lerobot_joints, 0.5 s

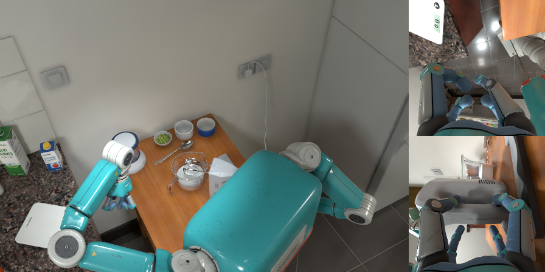R joints -48 22 -14 120 -26 28 -103, 237 -238 65, 90 43 0, -30 64 -71, 75, tips 0 -44 123, 44 0 123, 0 44 123, -45 0 123. L joints 98 60 -61 113 -69 115 -6, 369 228 381, -2 24 -97, 10 -96 -25, 6, tips 0 0 123, 19 0 91, 0 -19 91, -19 0 91. Torso joints 438. Base. Camera -345 597 1561, 44 -49 -75, -77 -64 -3
{"right_j1.pos": -47.9, "right_j2.pos": 21.9, "right_j3.pos": -14.4, "right_j4.pos": 119.6, "right_j5.pos": -25.6, "right_j6.pos": 27.7, "right_j7.pos": -103.3, "right_grip.pos": 60, "right_thumb_x.pos": 0.0, "right_thumb_y.pos": -44.4, "right_thumb_z.pos": 123.0, "right_index_x.pos": 44.5, "right_index_y.pos": 0.0, "right_index_z.pos": 123.4, "right_middle_x.pos": 0.0, "right_middle_y.pos": 44.3, "right_middle_z.pos": 123.2, "right_ring_x.pos": -44.5, "right_ring_y.pos": 0.0, "right_ring_z.pos": 123.5, "left_j1.pos": 97.7, "left_j2.pos": 59.7, "left_j3.pos": -61.2, "left_j4.pos": 113.4, "left_j5.pos": -68.8, "left_j6.pos": 115.1, "left_j7.pos": -5.8, "left_grip.pos": 5, "left_thumb_x.pos": 0.0, "left_thumb_y.pos": 0.4, "left_thumb_z.pos": 123.2, "left_index_x.pos": 19.3, "left_index_y.pos": 0.0, "left_index_z.pos": 90.9, "left_middle_x.pos": 0.0, "left_middle_y.pos": -19.4, "left_middle_z.pos": 90.9, "left_ring_x.pos": -19.2, "left_ring_y.pos": 0.0, "left_ring_z.pos": 90.6, "t1.pos": 438.3, "forward.pos": 0.0, "left.pos": 0.0, "turn_left.pos": 0.0}

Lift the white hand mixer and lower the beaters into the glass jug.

{"right_j1.pos": -47.6, "right_j2.pos": 21.8, "right_j3.pos": -14.8, "right_j4.pos": 119.8, "right_j5.pos": -26.0, "right_j6.pos": 26.9, "right_j7.pos": -103.4, "right_grip.pos": 24, "right_thumb_x.pos": 0.0, "right_thumb_y.pos": -21.0, "right_thumb_z.pos": 117.6, "right_index_x.pos": 10.4, "right_index_y.pos": 0.0, "right_index_z.pos": 113.4, "right_middle_x.pos": 0.0, "right_middle_y.pos": 10.9, "right_middle_z.pos": 113.3, "right_ring_x.pos": -11.2, "right_ring_y.pos": 0.0, "right_ring_z.pos": 113.5, "left_j1.pos": 97.6, "left_j2.pos": 59.8, "left_j3.pos": -61.2, "left_j4.pos": 113.5, "left_j5.pos": -68.8, "left_j6.pos": 115.1, "left_j7.pos": -5.8, "left_grip.pos": 5, "left_thumb_x.pos": 0.0, "left_thumb_y.pos": 0.2, "left_thumb_z.pos": 123.1, "left_index_x.pos": 19.2, "left_index_y.pos": 0.0, "left_index_z.pos": 91.2, "left_middle_x.pos": 0.0, "left_middle_y.pos": -19.3, "left_middle_z.pos": 90.8, "left_ring_x.pos": -19.3, "left_ring_y.pos": 0.0, "left_ring_z.pos": 90.5, "t1.pos": 438.3, "forward.pos": 0.0, "left.pos": 0.0, "turn_left.pos": 0.0}
